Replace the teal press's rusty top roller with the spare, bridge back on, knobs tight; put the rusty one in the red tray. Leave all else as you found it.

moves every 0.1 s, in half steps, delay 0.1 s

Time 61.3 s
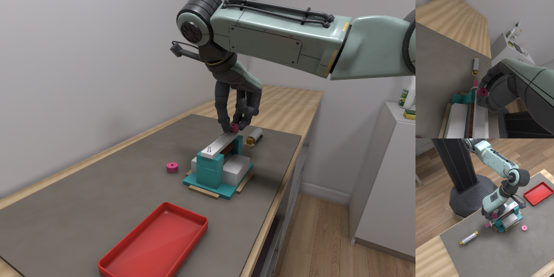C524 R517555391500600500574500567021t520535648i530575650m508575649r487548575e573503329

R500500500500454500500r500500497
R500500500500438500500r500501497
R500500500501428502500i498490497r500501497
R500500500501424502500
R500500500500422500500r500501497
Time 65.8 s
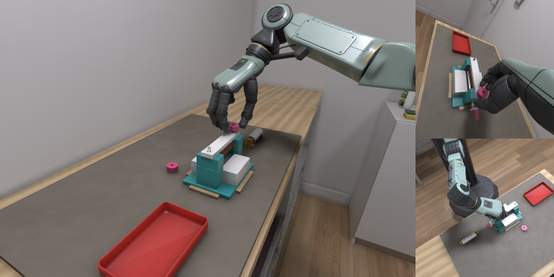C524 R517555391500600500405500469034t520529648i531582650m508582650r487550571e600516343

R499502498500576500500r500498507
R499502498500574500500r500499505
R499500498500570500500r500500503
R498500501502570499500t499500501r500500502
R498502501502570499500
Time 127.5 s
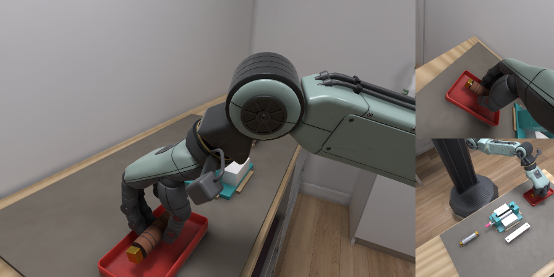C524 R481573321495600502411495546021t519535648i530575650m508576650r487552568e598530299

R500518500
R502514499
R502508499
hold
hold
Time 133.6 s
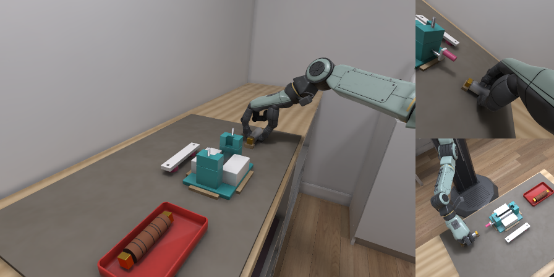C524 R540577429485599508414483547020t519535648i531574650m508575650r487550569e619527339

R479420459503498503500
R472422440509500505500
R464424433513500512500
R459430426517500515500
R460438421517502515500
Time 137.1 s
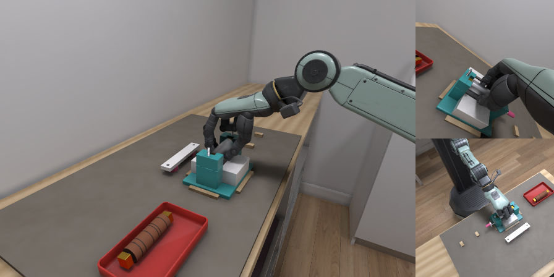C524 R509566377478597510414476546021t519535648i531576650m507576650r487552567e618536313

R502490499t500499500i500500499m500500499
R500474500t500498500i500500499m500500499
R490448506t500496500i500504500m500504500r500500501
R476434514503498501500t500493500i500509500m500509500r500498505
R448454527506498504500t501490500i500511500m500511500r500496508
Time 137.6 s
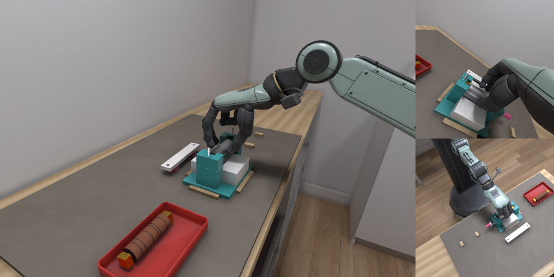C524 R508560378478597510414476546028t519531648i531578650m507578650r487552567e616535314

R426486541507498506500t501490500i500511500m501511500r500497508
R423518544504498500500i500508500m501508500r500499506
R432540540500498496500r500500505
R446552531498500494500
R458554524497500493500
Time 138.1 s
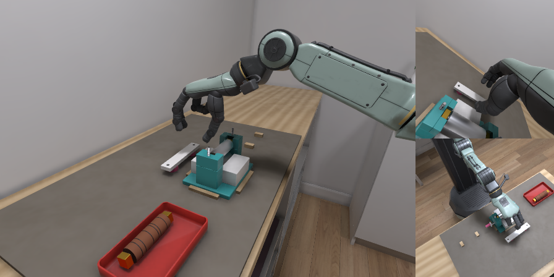C524 R491559388478597513413475543054t520520648i531593650m508593650r487549578e601527324

R472544516498498494500
R484530509
R494516502
hold
hold
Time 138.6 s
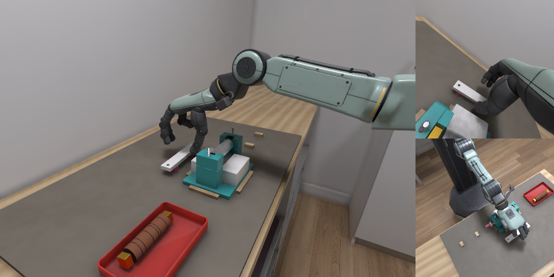C524 R484569392482598511412479543055t520519648i531593650m508593650r487549579e594521328

hold
R500512500495500493500t500503500i500499500m500499500
R498524501491502484500t500506500i500495500m500495500
R496528502490502480500t500509500i500492500m500492500
R496528502488500481500t500511500i500490500m500490500
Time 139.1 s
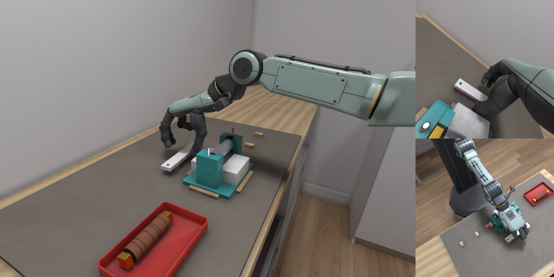C524 R484572392488599507411486544050t520522648i531591650m508591650r487549579e591518330

R497522503490500485500t500510500i500490500m500489500
R499514503494500490500t500509500i500490500m500490500
Rt500502500i500498500m500498500
Rt500508498i499497499m500496498r500500497
Rt501516495i499494498m499494497r500500496
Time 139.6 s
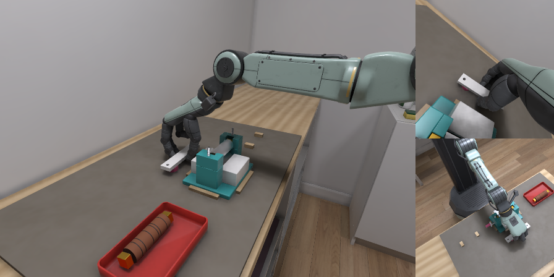C524 R484577392500600500410500544026t520533649i531578650m508578650r487549579e584510335

Rt501516495i499493498m499492497
Rt501516495i499491498m500491497r500500497
R500498500r500500497
R500486500m500491497r500500497
R502472499r500501497
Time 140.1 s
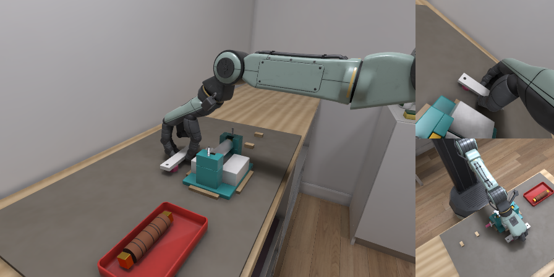C524 R484577392500600500410500544023t520536648i530578650m509578649r487549574e584511334

R509448494r500501497
R517430489
R531426481500502500500r500501497
R543430474499504498500
R554442467
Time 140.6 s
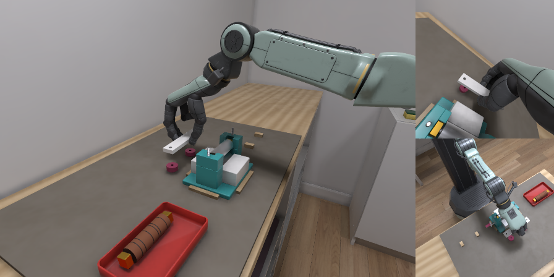C524 R488562389499600501411499545023t520536648i530578650m508578649r487550570e588515332

R563452464499502498500r500501499
R570472461
R569488461499502498500
R551504471
R529512482
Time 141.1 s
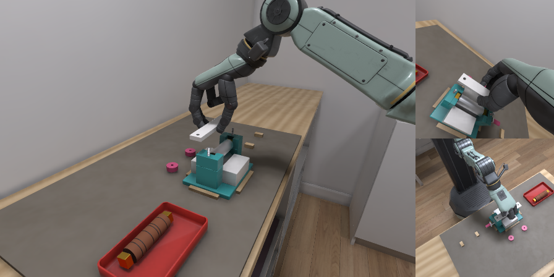C524 R505551379499600501412499547023t520536648i530578650m508578649r487551568e600526324

R512510493
hold
R500500500
hold
hold
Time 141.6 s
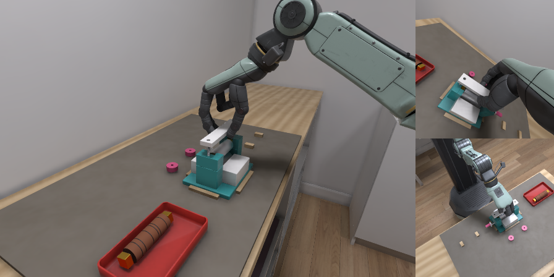C524 R509553377500600500412500547023t520536648i530578650m508578649r487551568e603528322

R502502499499500503500
R502504499497498503500
R502506499497498503500
R500508500
R500514500
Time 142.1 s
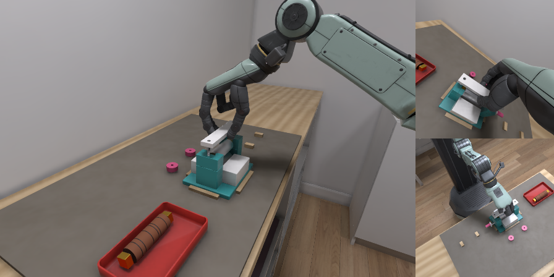C524 R509554377498600499412499547023t520536648i530578650m508578649r487551568e604529322

R500518500
R502520499
R500518500
R500514500
R500510500
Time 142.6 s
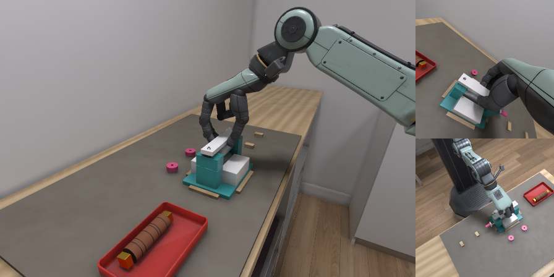C524 R509559377498600499412499547023t520536648i530578650m508578649r487551568e606530321

hold
hold
R500502500t501512497i499493498m499494498
Rt500504499i500498499m500498499
Rt500499500i500501500m500501500
R500500500
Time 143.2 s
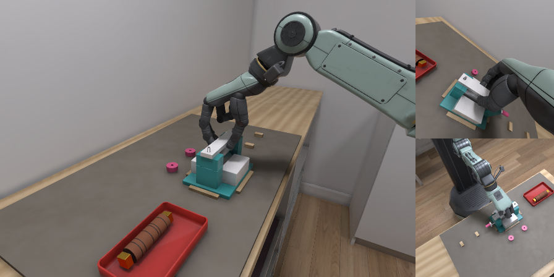C524 R509560377498600499412498547024t520535648i530578650m508578649r487551568e606530321

R500490500i500501500m500501500
R499476503500502500500t500499500i500501500m500501500
R487460516503508503500t500497500i500503500m500503500
R474454532505518507500t500492500i500506500m500507500r500499503
R461470548509532516500t500489500i500509500m500510500r500498507
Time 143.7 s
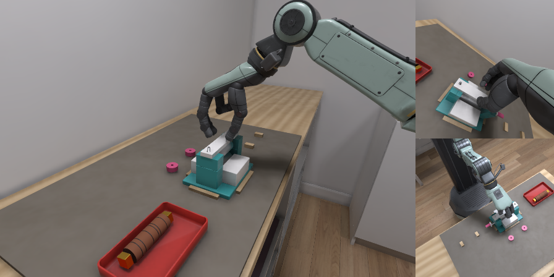C524 R506552381495600501415495553033t520530648i530582650m508583650r487551568e603528323

R452492558512542523500t500489500i500510500m500510500r500497508
R451518561510548524500m500507500r500499507
R454538557506550521500i500504500r500500505
R460554546501546513500r500500503
R467562535495542504500
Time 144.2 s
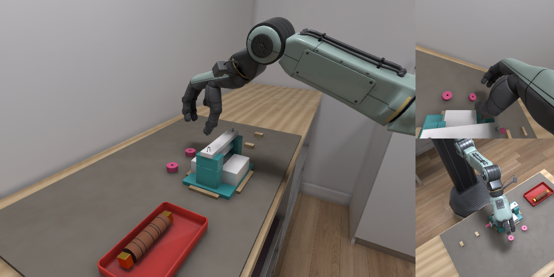C524 R493558397481597512448480583054t520520648i531593650m508593650r487549579e596524323

R476560527494538500500r500500501
R484556519494534500500
R492542512496524502500
R496526506499514503500
R498514501501508502500
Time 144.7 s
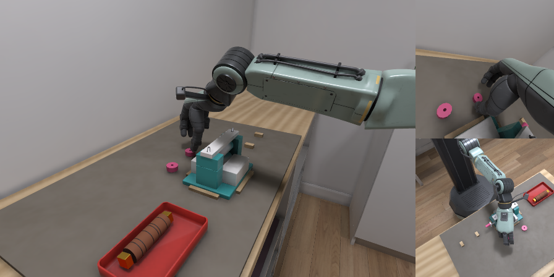C524 R489571402483598511471484594055t520519648i531593650m508593650r487549580e587517326

hold
hold
hold
R499510503495500493500t500503500i500497500m500497500
R497520503490500487500t500506500i500494500m500494500
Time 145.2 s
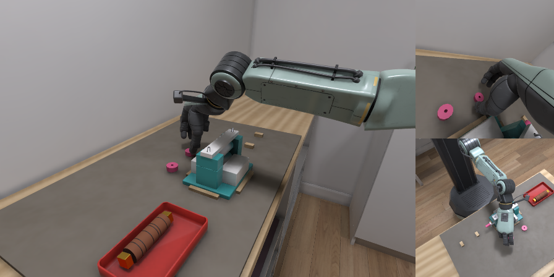C524 R489572402483598511473484595055t520519648i531593650m508593650r487549580e586517326

R497526503488500481500t500509500i500491500m500491500
R497528503487500479500t500511500i500490500m500490500
R497520503490500485500t500509500i500489500m500489500
R498512501492500490500t500509500i500495500m500495500
R500506500t500501500i500495500m500495500
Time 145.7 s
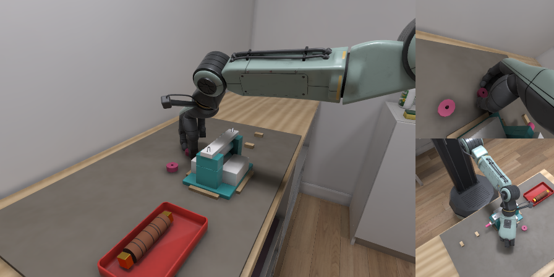C524 R489579402500600500472500596026t520533648i531578650m508578650r487549580e575502333

Rt500502500
R502500499i500497499m500498499r500500499
Rt501509498i499496499m500497499r500500496
Rt501514496i499495498m499495498
R500498500r500500496
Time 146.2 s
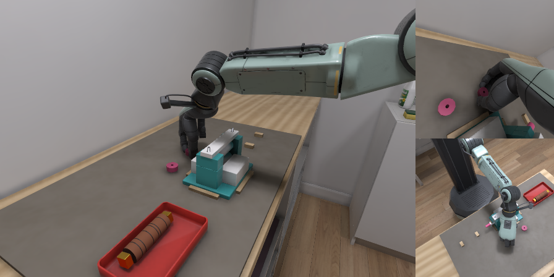C524 R489579402500600500472500596022t520535648i530576650m508576649r487549576e575502333

R500488500t501513497i499492498m500493498r500500497
R500476500500496500500r500500497
R504466498500484500500r500501497
R509460496500472500500r500501497
R516464496500460500500
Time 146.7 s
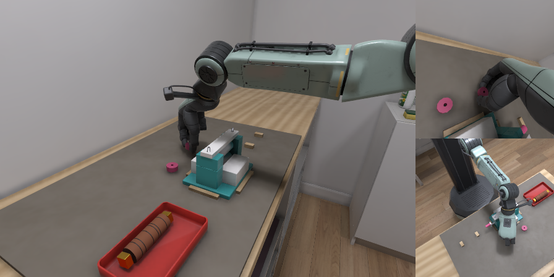C524 R489573402500600500464500593021t520535648i530576650m508576650r487549572e577506332

R516470496500450500500i499493498r500501497
R515474494500446500500
R515474494500444500500
R517476495498444501500r500501498
R519476494498442501500
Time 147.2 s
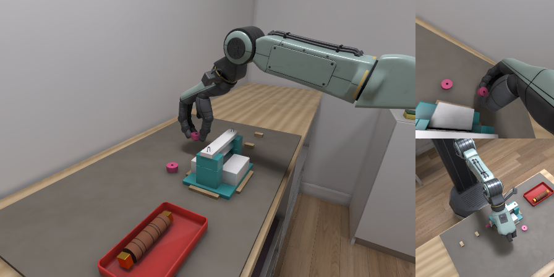C524 R494565400500600501424500565021t520535648i531576650m508576650r487551569e588515333

R519476494498440501500
R521476494497438499500
R523476493497436499500
R524476490498434501500
R528476489498430501500
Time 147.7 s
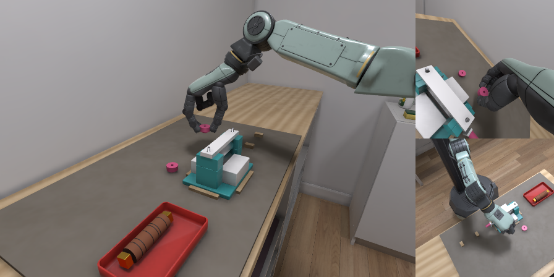C524 R500558398500600501401500511021t520535648i531576650m508576650r487551567e593514340

R530476490497426499500
R532478489497424499500
R534480488497422499500
R536482488497422497500
R537484485498422496500
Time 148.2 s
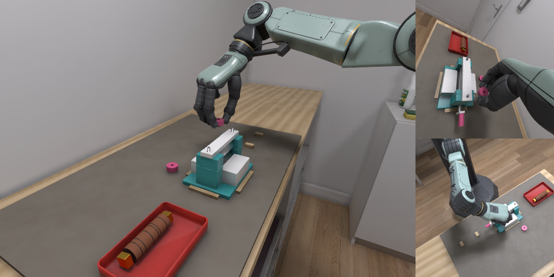C524 R508552395499600501419500442021t520535648i531576650m508576650r487551567e590502352

R535490486499430498500
R530494488497440499500
R520498492498458496500
R512500493498474496500
R507502495499486498500
